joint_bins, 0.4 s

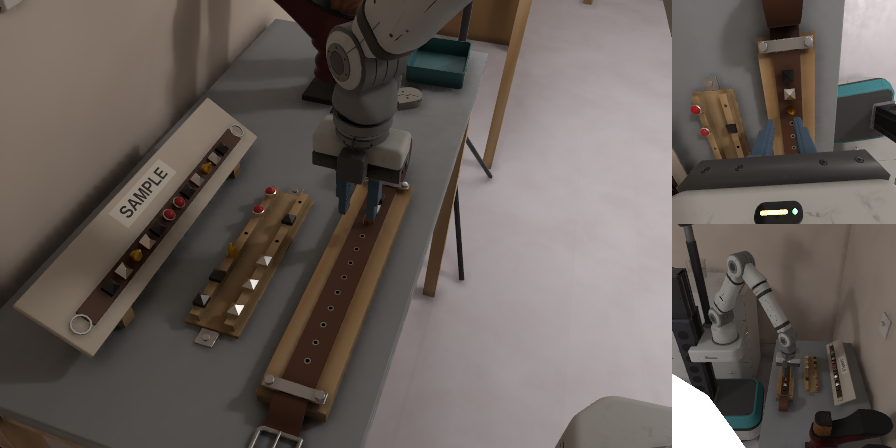R joints 41 29 111 0 39 54, 435 -327 61, 1 -1 -100, -100 10 -1, 27. Torso joints 403. Camera 329 241 586, 17 -70 -70, -97 -24 1

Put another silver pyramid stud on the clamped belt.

100 134 118 128 132 156 63 128
